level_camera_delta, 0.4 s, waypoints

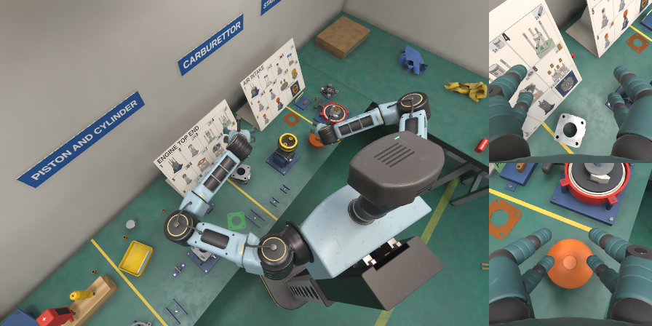R 394 1041 702, 20 74 64, 95 0 -30, 40, tips 19 -28 131, 19 28 131, -19 28 131, -19 -28 131. L -20 866 565, -2 70 72, 100 -1 3, 96, tips 18 56 131, 19 -56 131, -19 -55 132, -19 56 131. Base. Camera 1144, 0 90 44, 100 0 0

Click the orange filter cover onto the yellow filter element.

R500500499500500500500t500500500i500500500m500500500r500500500 L422521439504495501501t500500500i500500500m500500500r500500500 B500500500
